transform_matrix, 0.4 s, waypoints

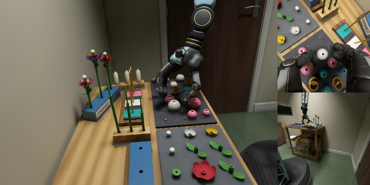R 613 215 881, 34 37 -86, 86 -50 12, 60, tips 0 -43 176, 30 40 178, 0 40 178, -30 125 157. Base. Camera 573 910 1252, 22 -86 -46, -97 -20 -10
matrix: 0.387 0.855 0.344 0.613 0.779 -0.503 0.374 0.215 0.493 0.123 -0.861 0.881; gripper: 0.060; thumb: 0.000 -0.043 0.176; index: 0.030 0.040 0.178; middle: 0.000 0.040 0.178; ring: -0.030 0.125 0.157
base: 0.000 0.000 0.000

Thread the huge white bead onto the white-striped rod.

matrix: 0.310 0.901 0.304 0.613 0.811 -0.417 0.409 0.212 0.495 0.119 -0.861 0.876; ring: -0.030 0.125 0.156
